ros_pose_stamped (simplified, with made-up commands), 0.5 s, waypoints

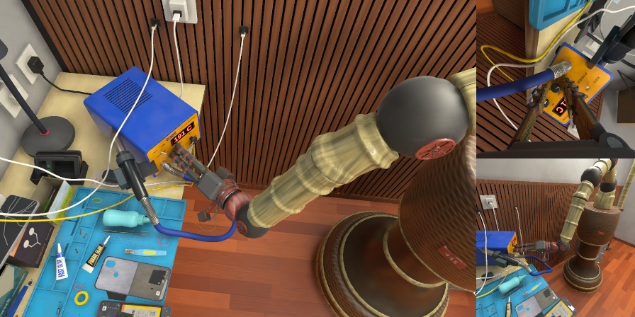R 526 -618 50, 5 -98 -18, 58 -12 80, 35. Camera 718 -174 804, -34 -39 -86, -77 63 2
pose: {position: {x: 0.5264, y: -0.6182, z: 0.0505}, orientation: {x: 0.726, y: 0.250, z: -0.178, w: 0.615}}
gripper: {position: 0.0346}

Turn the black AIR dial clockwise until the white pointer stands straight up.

pose: {position: {x: 0.5215, y: -0.5964, z: 0.0545}, orientation: {x: 0.725, y: 0.250, z: -0.177, w: 0.617}}
